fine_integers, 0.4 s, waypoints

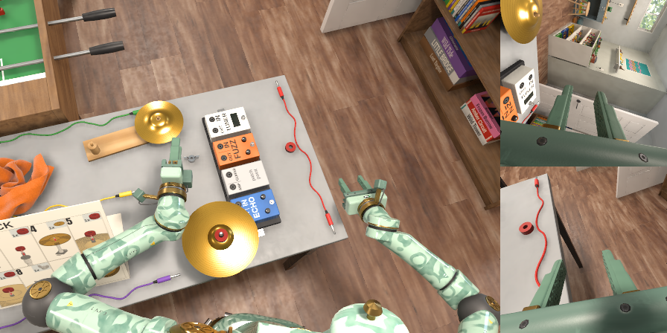R 589 -110 74, 77 27 -57, 34 -94 1, 50. L 530 393 227, 97 17 -17, 16 6 98, 30. Base. Camera 117 215 1204, 38 -2 -93, 17 -98 8
58873,-11032,7362,-26167,-4680,-13685,4963,52972,39324,22710,12084,14854,12140,2981,0,0,0

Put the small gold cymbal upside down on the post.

58858,-11014,7362,-26165,-4679,-13691,4963,58349,43005,16868,11634,14699,12523,2981,-4,0,2
